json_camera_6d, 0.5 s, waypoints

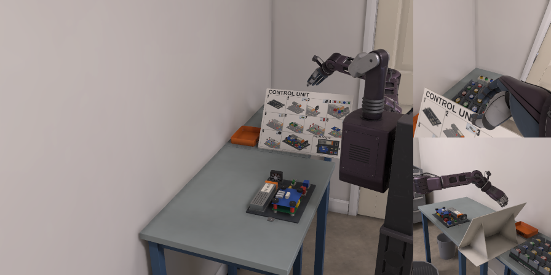R 491 -263 2178, -54 67 51, 31 -40 86, 30, tips 13 18 104, 17 60 105, 3 60 105, -10 61 102, -23 63 92. Base. Camera 992, -5 -91 -41
{"arm": {"position": [0.491, -0.263, 2.178], "rotation": [-0.781, -0.624, -0.008, 0.311, -0.401, 0.862], "gripper": 0.030, "thumb": [0.013, 0.018, 0.104], "index": [0.017, 0.060, 0.105], "middle": [0.003, 0.060, 0.105], "ring": [-0.010, 0.061, 0.102], "little": [-0.023, 0.063, 0.092]}, "base": [0.000, 0.000, 0.000]}

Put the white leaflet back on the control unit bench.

{"arm": {"position": [0.495, -0.211, 2.200], "rotation": [-0.779, -0.627, -0.008, 0.315, -0.403, 0.859], "gripper": 0.030, "thumb": [0.013, 0.018, 0.105], "index": [0.017, 0.059, 0.105], "middle": [0.003, 0.060, 0.105], "ring": [-0.010, 0.061, 0.102], "little": [-0.023, 0.063, 0.092]}, "base": [0.000, 0.000, 0.000]}
